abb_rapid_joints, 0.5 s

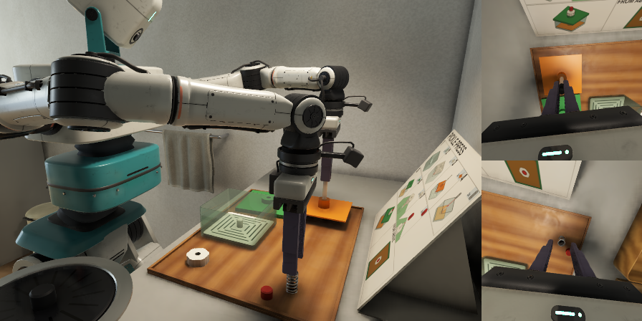R joints 98 18 -105 63 -77 83 -137, 578 -128 75, 0 0 -100, 0 -100 0, 45. L joints 102 28 -102 63 -78 89 -147, 589 221 127, 0 0 -100, 0 -100 0, 11. Torso joints 306. Base. Camera 672 -618 390, -36 90 -26, 93 37 0
T_ROB_R: MoveAbsJ [98.3,17.9,-105.1,63.1,-77.0,82.7,-136.7], vmax, fine, tool0;
T_ROB_R: g_MoveTo 44.6;
T_ROB_L: MoveAbsJ [102.2,28.1,-102.2,62.7,-77.6,89.2,-146.6], vmax, fine, tool0;
T_ROB_L: g_MoveTo 10.8;
Set_torso [305.7];
Set_base [0.0,0.0,0.0];

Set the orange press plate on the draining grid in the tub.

T_ROB_R: MoveAbsJ [98.3,17.9,-105.1,63.2,-77.1,82.7,-136.7], vmax, fine, tool0;
T_ROB_L: MoveAbsJ [111.5,29.1,-100.9,75.1,-71.9,94.5,-135.0], vmax, fine, tool0;
T_ROB_L: g_MoveTo 0.4;
